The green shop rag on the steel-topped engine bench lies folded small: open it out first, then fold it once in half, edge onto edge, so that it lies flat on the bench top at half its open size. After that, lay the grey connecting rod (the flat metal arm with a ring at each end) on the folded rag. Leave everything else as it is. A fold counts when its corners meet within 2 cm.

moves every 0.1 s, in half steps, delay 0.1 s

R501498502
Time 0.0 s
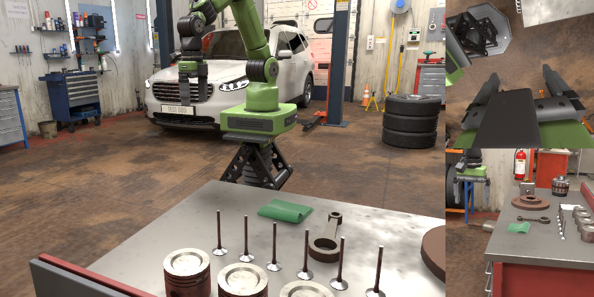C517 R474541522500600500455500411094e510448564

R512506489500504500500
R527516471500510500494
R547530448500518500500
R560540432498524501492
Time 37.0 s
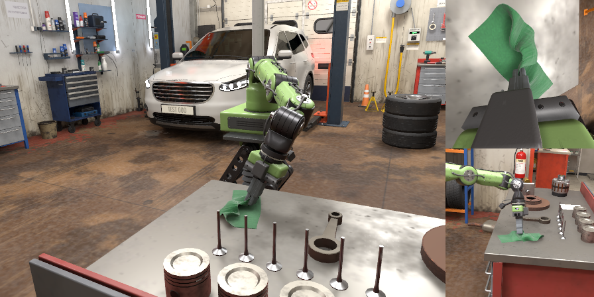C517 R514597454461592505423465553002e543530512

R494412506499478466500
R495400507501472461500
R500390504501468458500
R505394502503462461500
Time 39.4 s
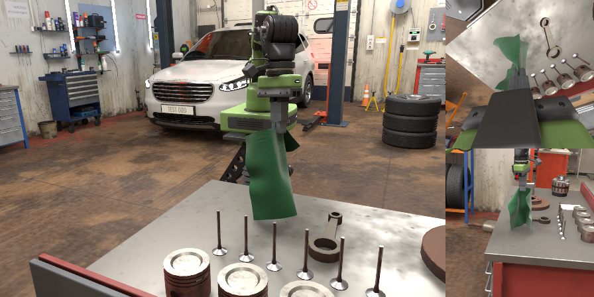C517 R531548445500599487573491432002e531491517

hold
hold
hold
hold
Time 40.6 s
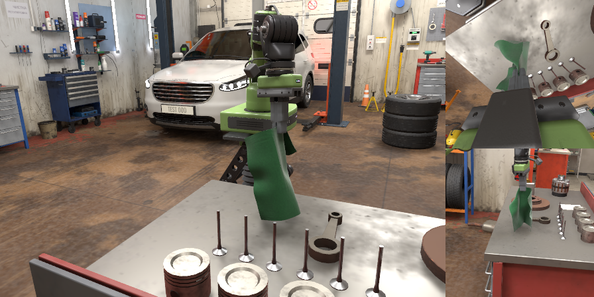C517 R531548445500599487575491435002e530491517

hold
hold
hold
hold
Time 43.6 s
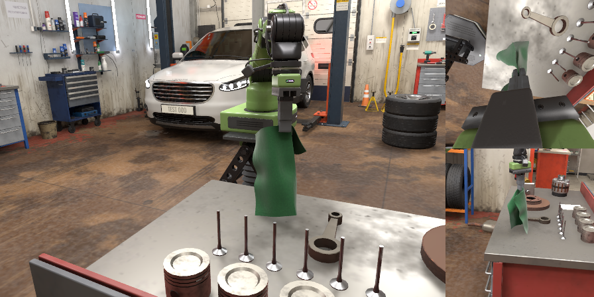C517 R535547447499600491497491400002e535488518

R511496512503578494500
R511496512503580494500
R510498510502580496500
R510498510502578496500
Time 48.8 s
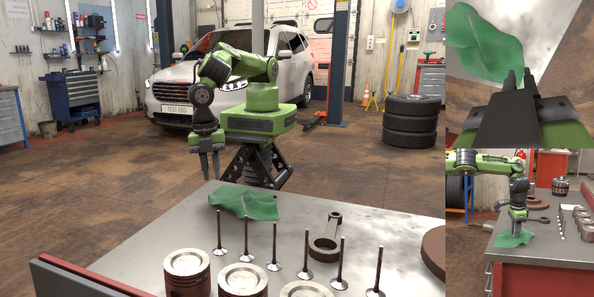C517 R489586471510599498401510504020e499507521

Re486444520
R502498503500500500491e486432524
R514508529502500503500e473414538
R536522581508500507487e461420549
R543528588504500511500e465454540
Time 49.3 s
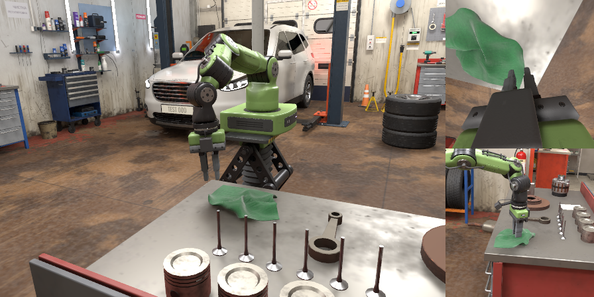C517 R490586471508600498400508503020e496498525

R538524571501500513500e479478523
R528530549502500508500
R515534526502500503500
R504538511
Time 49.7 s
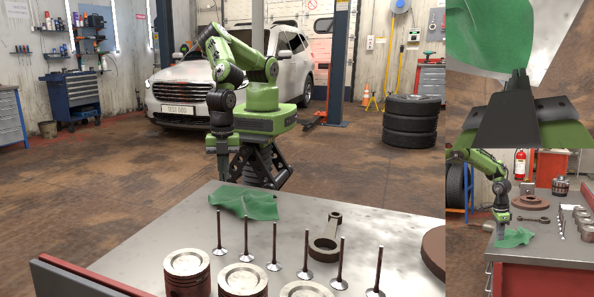C517 R497593486500600499400500503004e491493531

R503538505
R502526503
hold
hold
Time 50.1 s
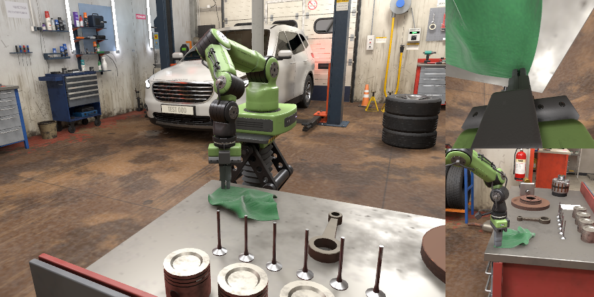C517 R498600487500600500400500504004e491497529

R501504502
R501506502
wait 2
R501504502
R500502500500494500500
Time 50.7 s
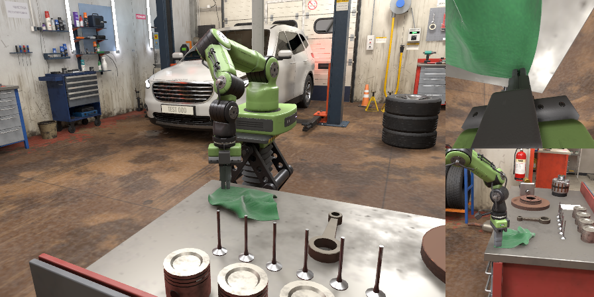C517 R498600487500600500400500504004e491497529

R494502485500466500500
R488502470500434500500
R487502461500416500500
R489502460500412500500
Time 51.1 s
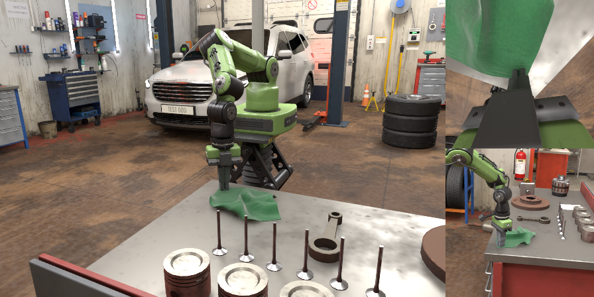C517 R496600483500600500404500473004e493497527

R498502464500412500500e530516476
R513502470500414500500
R545502479500412500500
R577502486500412500500
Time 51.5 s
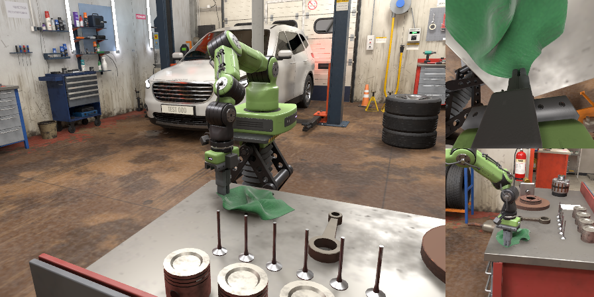C517 R497600476500600500438500422004e500499523

R597502493500412500500
R604502496500412500500
R604502496500414500500e561492482
R606502497500412500500e565498481
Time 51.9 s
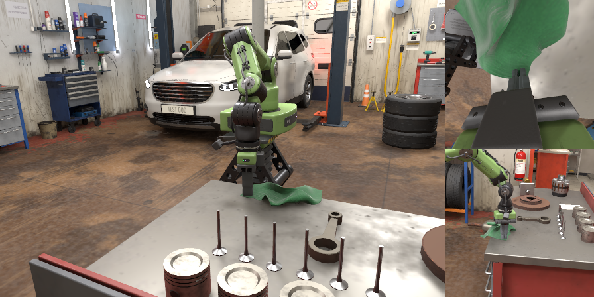C517 R516600474500600500496500400004e512496519

R605502498500412500500
R602502497500416500500
R587502499500428500500
R562502495500446500500
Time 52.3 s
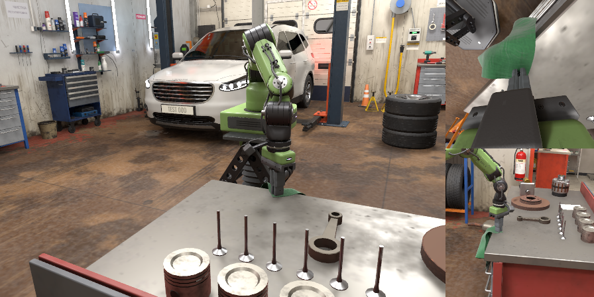C517 R537600473500600500553500415004e526494516

R517502477
R474502455499496498500
R446502437499510498500
R432502428500514500500
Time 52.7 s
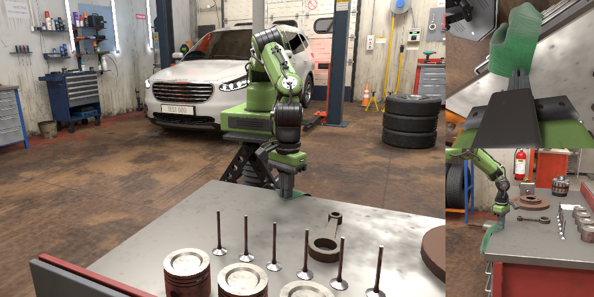C517 R539600467500600500566500425004e532497515

R426502427498516501500
R420502432494520501500
R410500447487528501500
R403500463482536501500
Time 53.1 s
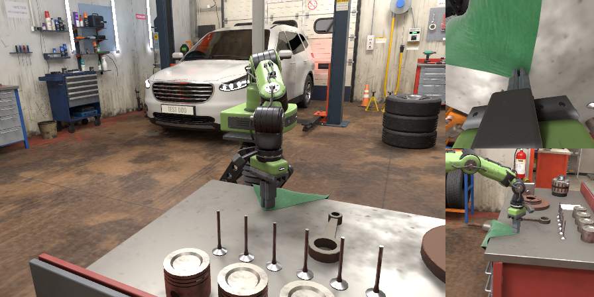C517 R524600452500600498555498416004e530512512

R396500479480540502500
R397502492482540501500
R399502509491540500500e449512511
R404502525499540498500
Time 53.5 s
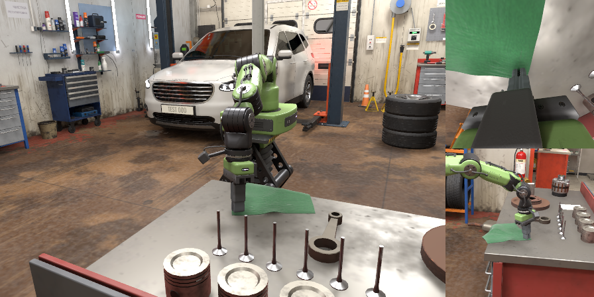C517 R503600448497599486530487405004e519515513

R410504535502540496500
R413504540505540497500
R423504539505534497500
R437502531503528498500
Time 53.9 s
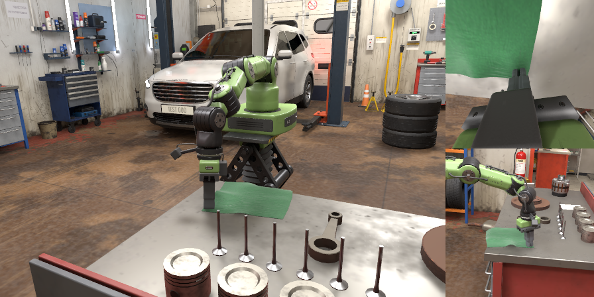C517 R485600454496599489502489401003e509518516

R461502520502516499500
R485502511502506499500
hold
hold
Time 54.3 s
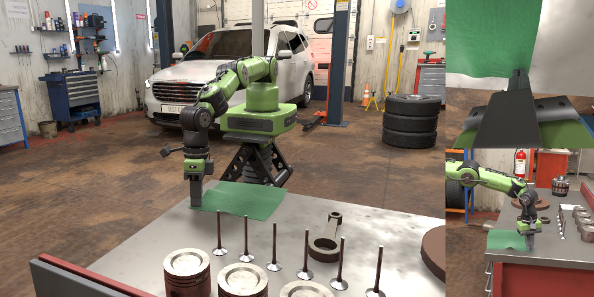C517 R478600457497600491492491401003e505520517

R506482506501508502500
R512464509502518499500
R523466517502544496500
R534482527506568494500e510476497
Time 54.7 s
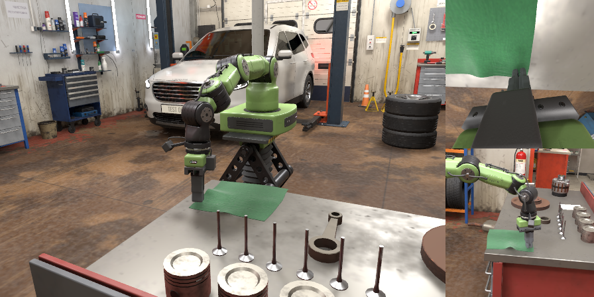C517 R480596458496600492482491402004e506516517

R542494529506580494500e511488496
R544498528505582493500e506494499
R539504528505576493500
R533510525506564494500
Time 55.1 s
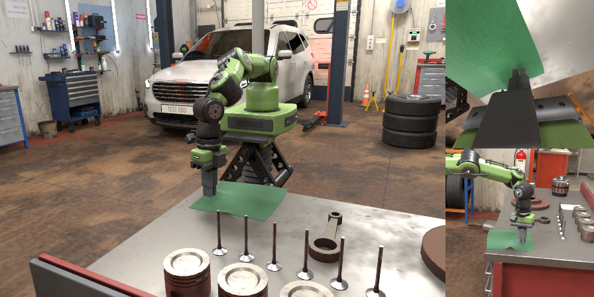C517 R488595463498600497431497427004e507511517

R519522517505538497500
R508530507502514499500
R502522503
hold
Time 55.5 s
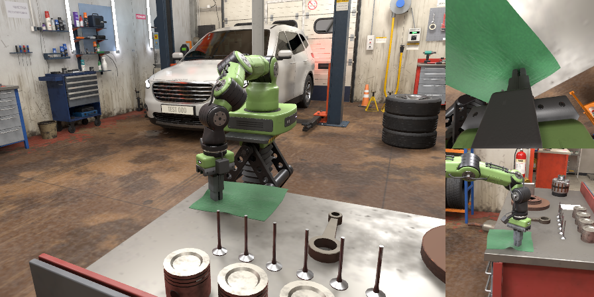C517 R491600466500600500416500446004e507514517

hold
R479502507500502500500
R458502510
R443502514500504500500
R443502514499504498500
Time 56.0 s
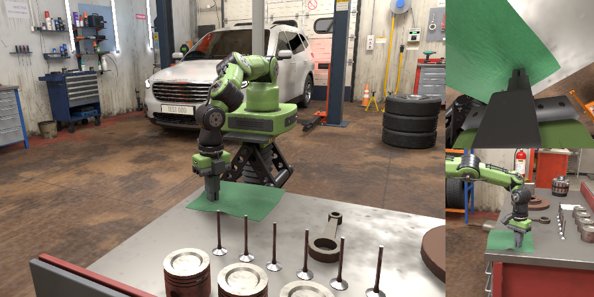C517 R487600467499600500415500447004e506515517

R446502514500504500500
R450502512500504500500
R468502509
R487502505
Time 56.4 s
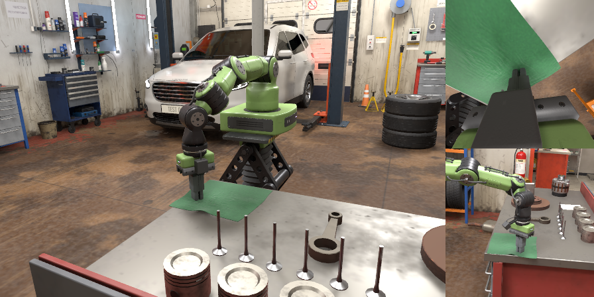C517 R477600469500600500413500450004e502518519

hold
hold
R498474505e498484501
R499450510499502498517
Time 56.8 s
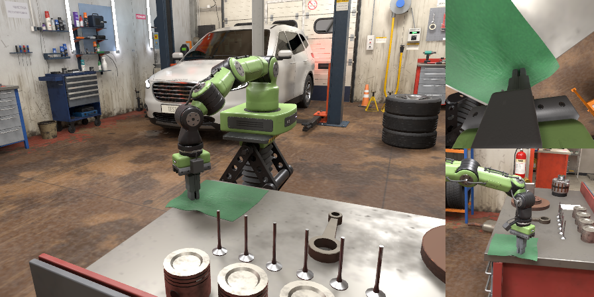C517 R475600469500600500413500450004e502519519

R499452514499520487500
R502472520502540476535
R500484521501550469500
R499486523500554468540
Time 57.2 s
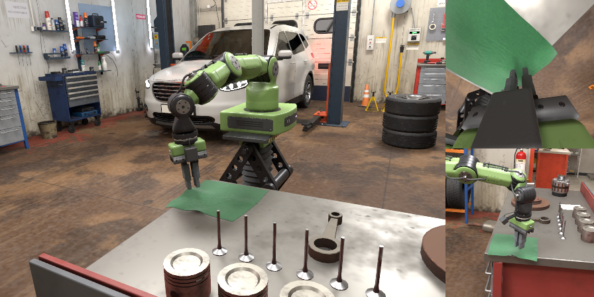C517 R475592472511599500406511468021e499515520

R500490528500554468529
R501490527500552468532e462514522
R501490527500552468500e467518523
R501490527500552468522
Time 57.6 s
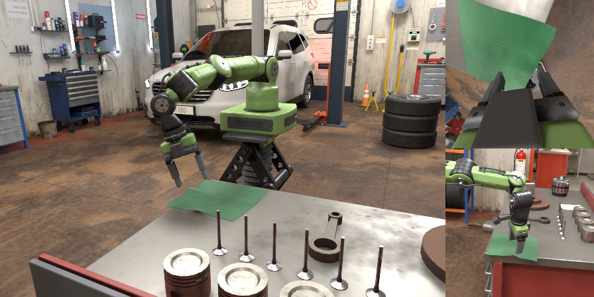C517 R474590477533594491406533505074e491517525

R501490527500552468500
R501490527501548469500
R502492520501530481500
R504496507501510493500
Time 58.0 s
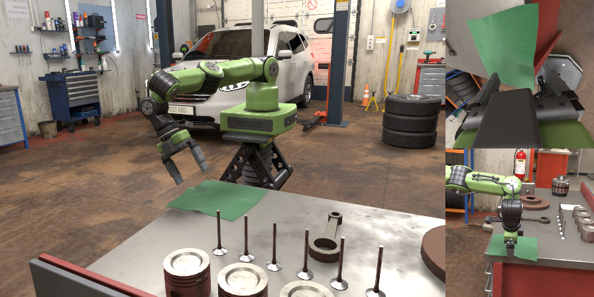C517 R474589482547585477423552537092e485521529

hold
hold
hold
hold
R507526501
